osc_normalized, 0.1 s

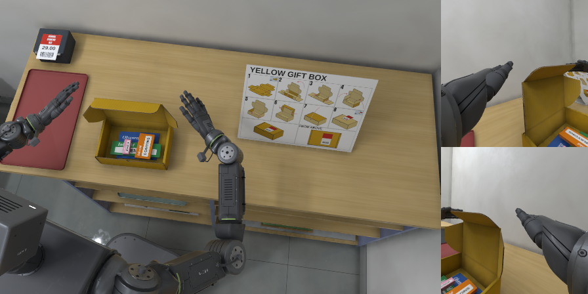R 566 -65 206, -2 83 -56, 73 40 56, 24, tips 47 87 63, 22 118 84, 3 129 85, -15 119 85, -33 103 71. L 462 257 206, 47 -68 -56, -82 -10 -57, 25, tips 46 -87 62, 22 -120 81, 4 -129 86, -15 -122 82, -33 -103 72. Base. Camera 147 -372 1303, 33 14 -93, 40 -92 0

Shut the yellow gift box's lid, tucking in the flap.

[0.029, -0.006, -0.001, -0.007, -0.103, 0.031, 0.39, 0.000, 0.000, 0.000, 0.000, 0.000, 0.000, 0.000, 0.000, 0.000, 0.000, 0.000, 0.000, 0.000, 0.000, 0.000, 0.013, 0.019, 0.004, 0.066, -0.070, -0.045, 0.40, 0.000, 0.000, 0.000, 0.000, 0.000, 0.000, 0.000, 0.000, 0.000, 0.000, 0.000, 0.000, 0.000, 0.000, 0.000, 0.000, 0.000, 0.000]
